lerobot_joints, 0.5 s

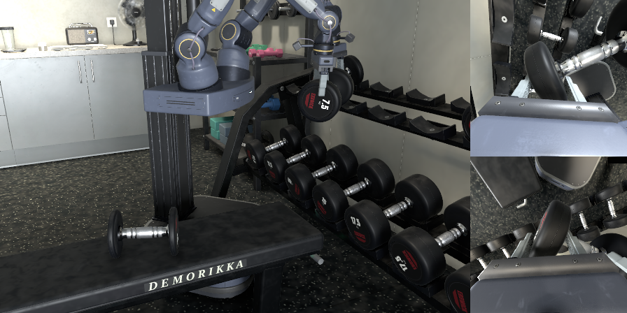R joints -19 43 -4 94 -13 53 -1, 475 -71 852, -8 9 -99, -44 89 11, 65. L joints -9 38 10 99 -41 52 9, 491 119 867, 10 7 -99, -57 -81 -12, 65. Torso joints 464. Camera 763 -1534 1096, -36 88 -31, 93 37 -2
{"right_j1.pos": -19.4, "right_j2.pos": 43.1, "right_j3.pos": -4.3, "right_j4.pos": 93.6, "right_j5.pos": -13.0, "right_j6.pos": 52.5, "right_j7.pos": -0.9, "right_grip.pos": 59, "left_j1.pos": -9.3, "left_j2.pos": 38.2, "left_j3.pos": 9.7, "left_j4.pos": 99.4, "left_j5.pos": -40.9, "left_j6.pos": 51.8, "left_j7.pos": 9.0, "left_grip.pos": 59, "t1.pos": 464.0}

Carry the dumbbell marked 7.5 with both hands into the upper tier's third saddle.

{"right_j1.pos": -32.0, "right_j2.pos": 44.8, "right_j3.pos": -4.9, "right_j4.pos": 85.4, "right_j5.pos": -6.9, "right_j6.pos": 55.7, "right_j7.pos": 17.2, "right_grip.pos": 49, "left_j1.pos": 3.2, "left_j2.pos": 33.2, "left_j3.pos": 15.3, "left_j4.pos": 87.6, "left_j5.pos": -40.6, "left_j6.pos": 61.3, "left_j7.pos": -30.1, "left_grip.pos": 49, "t1.pos": 466.2}
